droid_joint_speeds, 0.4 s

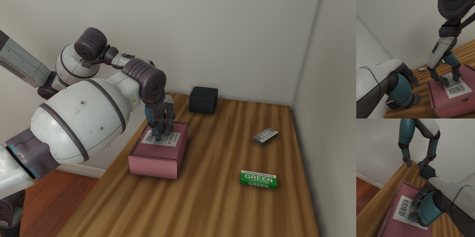R joints 83 18 -58 84 67 -70 -22, 767 107 91, 1 -3 -100, 28 96 -2, 19, tips 22 38 153, 30 77 154, 6 77 154. L joints 43 30 -15 127 9 -79 31, 714 228 169, 36 1 -93, -93 -5 -36, 23, tips 21 -36 153, 30 -79 155, 6 -80 154. Torso joints 438. Base. Camera 889 -539 534, -9 85 -51, 100 9 -1

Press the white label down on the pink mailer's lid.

[0.00, 0.01, 0.01, 0.02, 0.00, -0.01, 0.01, 0.85, 0.000, 0.000, 0.000, 0.000, 0.000, 0.000, 0.000, 0.000, 0.000, 0.09, 0.19, 0.23, -0.17, 0.35, 0.10, -0.15, 0.81, 0.000, 0.000, 0.000, 0.000, 0.000, 0.000, 0.000, 0.000, 0.000, 0.000, 0.000, 0.000, 0.000]
